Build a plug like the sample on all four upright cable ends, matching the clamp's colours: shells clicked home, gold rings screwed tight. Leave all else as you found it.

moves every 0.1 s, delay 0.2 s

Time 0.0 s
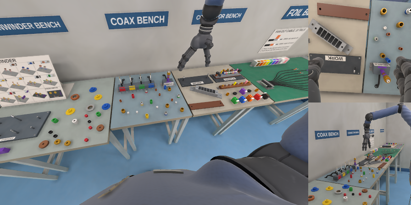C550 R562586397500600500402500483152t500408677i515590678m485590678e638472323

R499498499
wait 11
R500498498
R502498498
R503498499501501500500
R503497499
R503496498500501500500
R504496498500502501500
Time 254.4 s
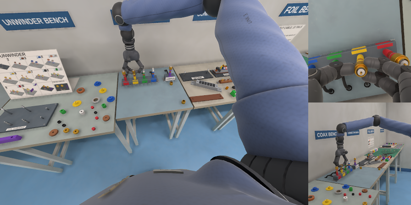C550 R460616421500600500401500516012t500481658i515517660m485514660e557508376

R496497496501519500500e490482493
R496497496501519500500e494493497
R496497496500519500500
R496497496500519500500
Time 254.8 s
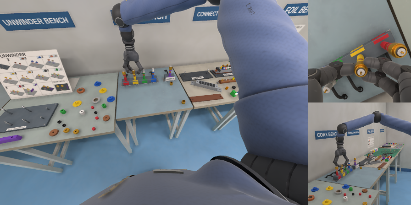C550 R461616421500600500410500543012t500481658i515517660m485514660e554499373

R496497496501519500500
R496498497501519500500e495499500
R496497497500519500500e491492497
R495497497500519499500e493496498
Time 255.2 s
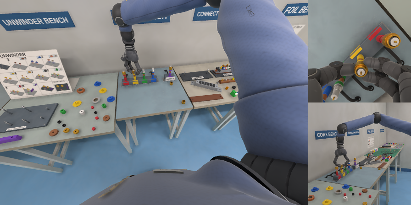C550 R461616420500600500426500567012t500481658i515517660m485515660e555501373

R495497497500520499500e497504501
R496497497501519500500e498507503
R496498498501514500500
R497497498500509500500
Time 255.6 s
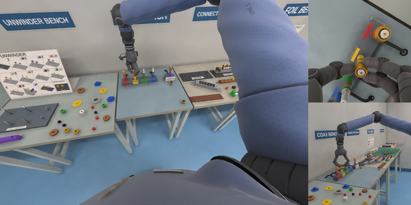C550 R460616420500600499447501585012t500481658i515515660m485516660e554499373

R497497498500507500500
R497497498500507500500
R497497499500507500500
R498497499500506500500
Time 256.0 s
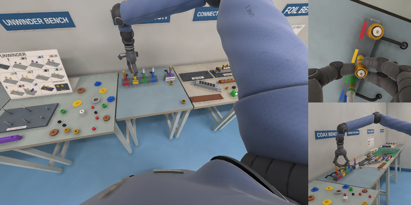C550 R460616420500600500460500592012t500482658i515514660m485518660e555501374

R499499499500499500500
Rt500515491i500492494m500484493
R499498499500499500500
hold
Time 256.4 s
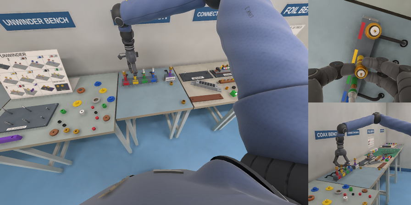C550 R460616420500600500462500593012t500482658i515513660m485518660e555502374

hold
Rt500513492i500493495m500487494
R499498499500501500500t500506497i500497498m500494498
Rt500499500i500501500m500500501
Rt500498500i500502500m500501500
R500498499t500497500i500503500m500502500
Rt500497500i500504500m500503500
Rt500490500i500514500m500510500
R500497499500499500500t500489501i500518499m500512499
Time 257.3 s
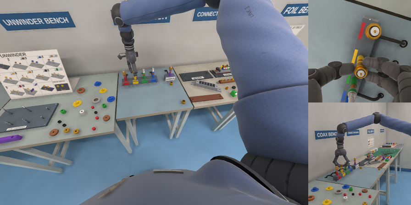C550 R460616420500600500463500593016t500479658i515515660m485520660e555502374

R499492499500493500500t500492501i500513500m500508500
R500484498501485500500t500497500i500505500m500503500
R506477498501482500500i500499500
R515473498500481500500e512480491
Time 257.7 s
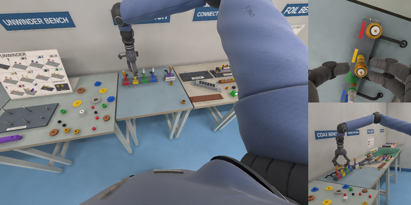C550 R460615420500600500459500591040t500469659i515531660m485531660e556501374

R525476498500481500500i500499500e522480490
R533482496500481500500e530485491
R538489496500482500500e535490492
R540493497500482500500e536492492
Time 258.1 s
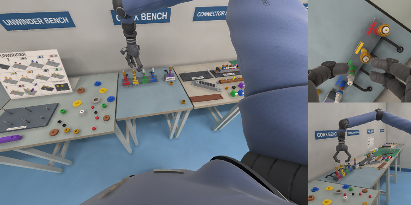C550 R466605420500600501436499577041t500468659i515531660m485531660e561492370

R540498497500482500500e535494492
R539500497500481500500e535496492
R539502496500481500500e534498492
R539504496500482500500e533500492
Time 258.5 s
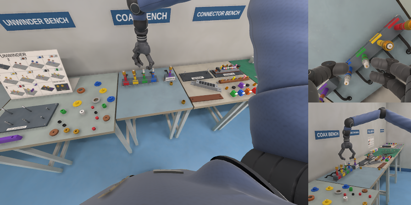C550 R483603419499600501418498557041t500468659i515531660m485531660e576488366

R539505496500482500500e532501491
R538507497500482500500e531502491
R538510497500481500500e531504492
R537511497500481500500e530505492
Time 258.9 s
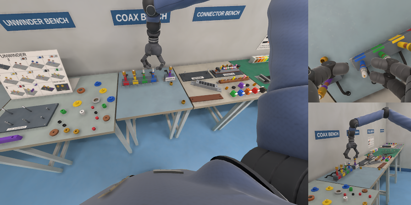C550 R499605418498600501406498533041t500468659i515531660m485531660e591487362

R537514496500481500500e529507492
R535515496500482501500e531516495
R534518497500482500500e533525498
R533521498500482500500
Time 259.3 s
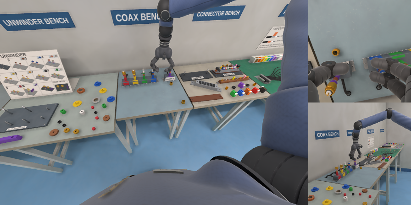C550 R515610417497600500400497506041t500468659i515531660m485531660e604488358

R528525498500482500500e523522499
R523526497500482500500e522529502
R516525497500481500500
R510523498500481500500
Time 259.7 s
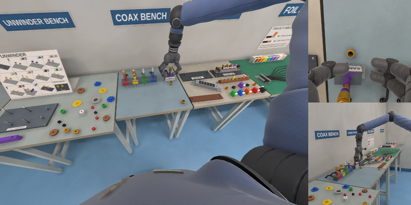C550 R529619416496600499402496479041t500468659i515531660m485531660e616497356

R504517499500482500500
R501511499500483501500
R499504499500489501500
R500500499500496500500
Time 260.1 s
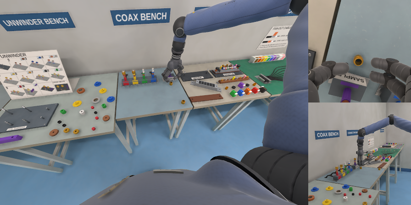C550 R534630416496600498411495454041t500468659i515531660m485531660e620504357

hold
R499498499
hold
hold
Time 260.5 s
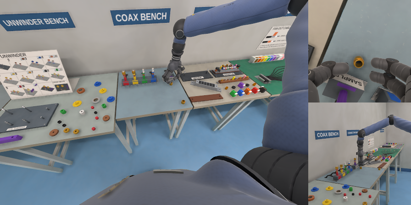C550 R534631416496600497417495445041t500468659i515531660m485531660e620505358

R499506499t500505500i500495500m500495500e503513503
R499513499e505524506
R500517499m500495500e503524507
R499515500t500503500i500495500m500495500
R499511499m500495500
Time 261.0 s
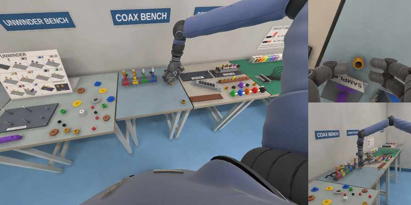C550 R534634416496600497416495445034t500472659i515527660m485528660e621508359

R499507499t500502500i500496501m500495500
Rt500503500i500496501m500495500
Rt500504500i500495500m500495500
Rt500504500i500495500m500495500
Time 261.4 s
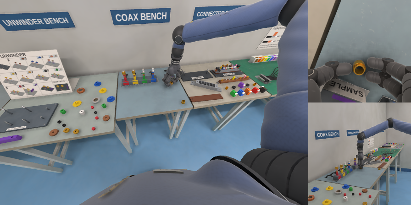C550 R534639416496600497416495445026t500474659i515523660m485522660e621513360

Rt500504500i500495500m500495500
Rt500499500i500495500m500500499
Ri500495499m500500499
Rt500502499i500499499m500497499
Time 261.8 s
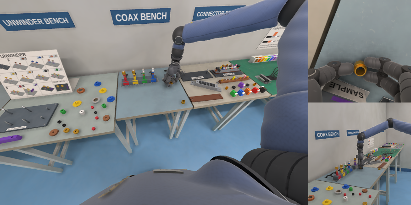C550 R534640416496600497416495445017t500478659i515517660m485517661e621513360

Rt500506497i500498498m500495498
Rt500505498i500500499m500496499
R499494499t500505498i500498499
R499489499500499500500i500497498m500496498
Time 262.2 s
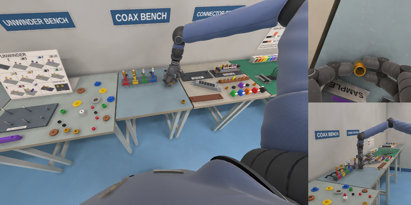C550 R534640416496600497416495445016t500478659i515516660m485516660e621513360

R499483499500492500500t500505498
R499478499500485500500i500495498m500494498
R499473499500481500500t500506498
R500470499500480500500t500506497e496481495
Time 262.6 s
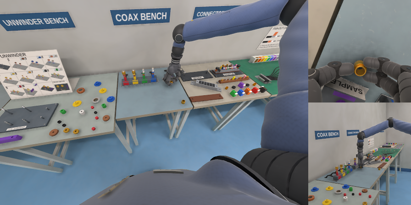C550 R534636416496600497419495442015t500479659i515516660m485516660e621511360

R499469499500480500500t500507497i500494498m500493497e496479494
R499468499500481500500i500494497e495481495
R498468499499481500500t500507497e494482495
R498469499499481500500e492482496
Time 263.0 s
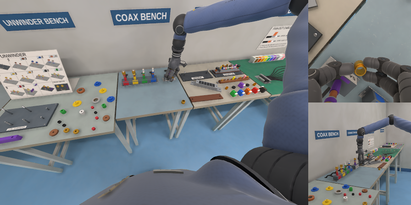C550 R534625416496600496438495422014t500479658i515516660m485516660e620503357

R494470500499480500500e489481497
R489471500500480500500
R483475500500481500500
R478478501500481499500
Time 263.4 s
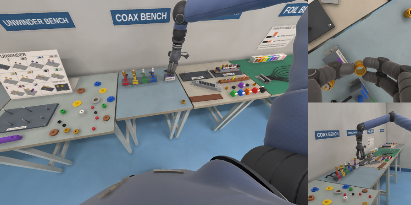C550 R533613416497600494463494407014t500479658i515516660m485516660e617495355

R474484501499481499500
R471488502499481500500
R470492502499481500500e469491508
R470494502500480500500e468491508
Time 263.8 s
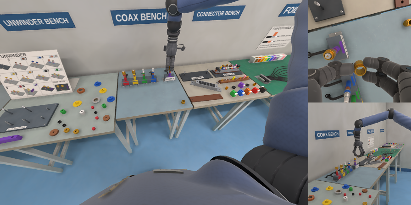C550 R525604417500600493490493401014t500479658i515516660m485516660e608488356

R469497501500480500500e467493508
R470498501500481500500
R469499501500481500500
R469500501500481500500
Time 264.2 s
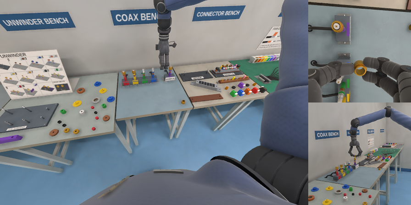C550 R513602418502600492518492402014t500479658i515516660m485516660e594483359

R469501502500481500500
R470502501500481500500m500492496
R470502501500481501500
R471503501500481500500e467498504
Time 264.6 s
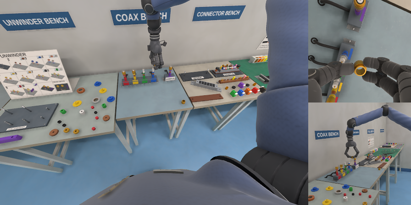C550 R500603419504600493545491411014t500479658i515516660m485516660e581482362

R473502501500480500500e467496502
R476501501500481500500
R481500500500481500500
R485499500500481500500
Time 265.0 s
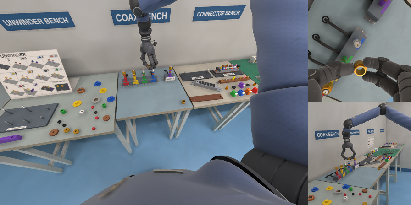C550 R488604420506600493568491427014t500479658i515516660m485516660e567480363

R490496500501481500500e490504503
R493495499501482500500e495507505
R497497499500488500500e498506504
R498498499
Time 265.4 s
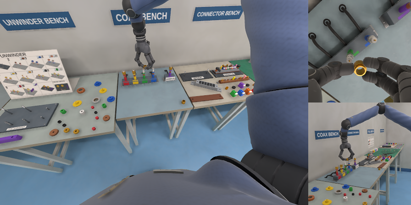C550 R482604421508600495585491449014t500479658i515516660m485516660e560479363

hold
hold
R496500503
R492502507
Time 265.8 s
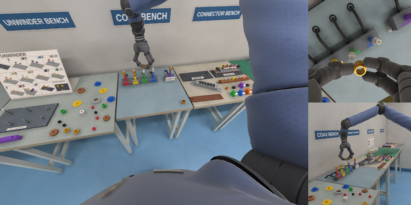C550 R481604421509600496590491458014t500479658i515516660m485516660e559479363

R491504508
R493504506
R496503503
R498504500
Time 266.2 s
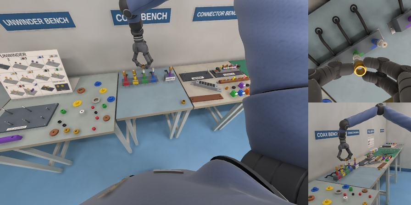C550 R479606424509600496590490458014t500479658i515516660m485516660e556481364

R499505498
R500507498
R499509499t500506498m500492495
R499511499
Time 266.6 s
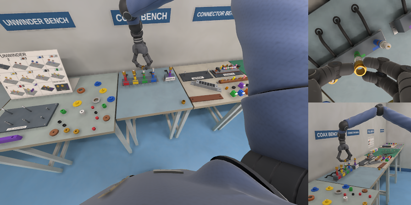C550 R478608424509600496590490458014t500479658i515516660m485516660e555483365

R499510499
R499507499
R499505499
R499504499
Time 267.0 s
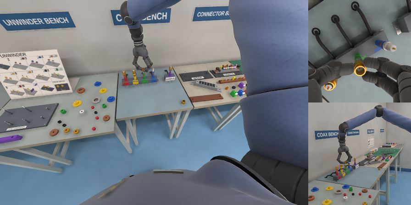C550 R478613424509600496590490458014t500479659i515515660m485516660e555485367

hold
hold
R499501499500507500500
R499501499500514500500
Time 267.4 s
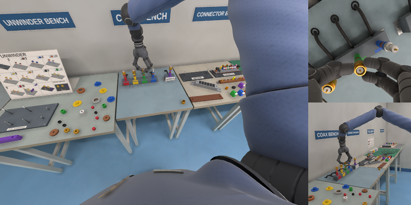C550 R478614425509600496590491458014t500479659i515516660m485515660e555487367

R499501499501517502500
R499500499503517504500
R499500498504517505500
R499501498504520505500
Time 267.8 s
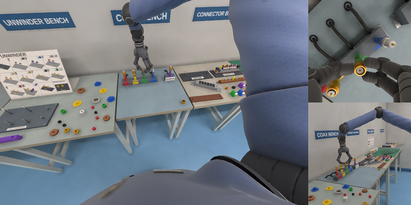C550 R478614425506600496581493442014t500479659i515516660m485516659e558489368

R499501499503532503500e518514505
R499501499502545501500
R498501499501552500500
R498501499500552500500e507520508
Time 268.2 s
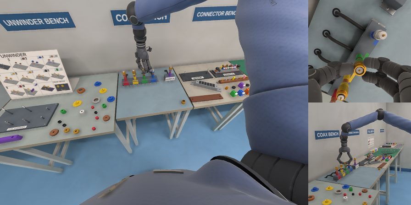C550 R478614425500600500554500416015t500478659i515516660m485515659e567492370

R499500499500551500500
R499500499500551500500
R499501498501552500500e506518506
R499500498501552500500
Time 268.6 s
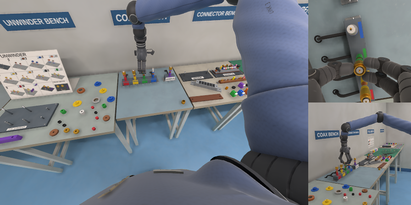C550 R478614424500600500483500401015t500478659i515516660m485515659e570499372

R499500498500551500500
R499500498500551500500e502517506
R499500498500552499500
R499500498500552499500
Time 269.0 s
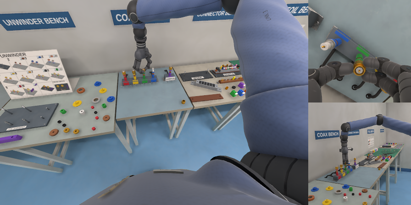C550 R478614424499600500421499438015t500478659i515515659m485515659e573505374

R499500498500551500500e502514504
R499500498500549500500
R499500497500546499500
R499500497500545499500e496501501
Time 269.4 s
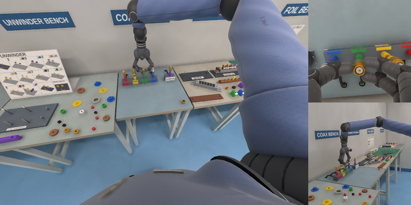C550 R478614424499600500400499507015t500478659i515515660m485515659e574511376

R499500497500545500500e497495499
R498500497500545500500
R498500497500546500500
R498500497500546499500t500508496i500495498m500493497e497511504
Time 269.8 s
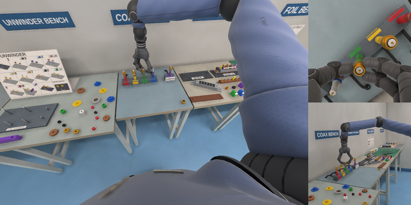C550 R478614424500600500425499566015t500478659i515515660m485515659e574511376

R498500497500537499500e496501501
R498500497500520500500
hold
hold
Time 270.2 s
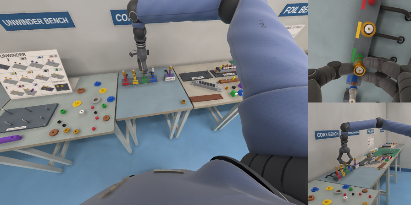C550 R478614424500600501472499596015t500478659i515516660m485515659e574513376

hold
R499499499500500500500
hold
hold
hold
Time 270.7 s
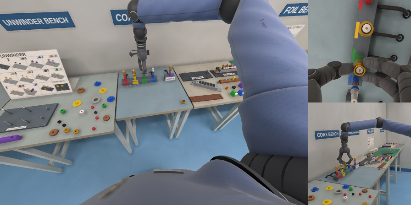C550 R478614424499600501474499597015t500478659i515515660m485515659e575513376

R499499499500500500500
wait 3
R498500498499500499500t500506497i500496498m500496498e495498500
R497500497t500502499i500499499m500499499e492495500
Rt500499500i500501500m500501500e494497500
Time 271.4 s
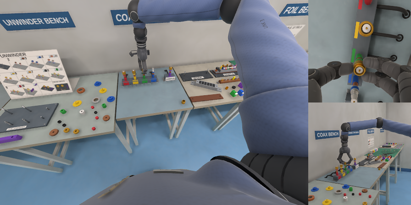C550 R479614425499600501474498597015t500478659i515515660m485515659e575513376

Rt500497500i500502500m500502500
R498499497t500496500i500504500m500503500e497496499
R498496497499498500500t500495500i500506500m500505500e496494499
R499494498500492500500t500498499i500506500m500507500e498499500
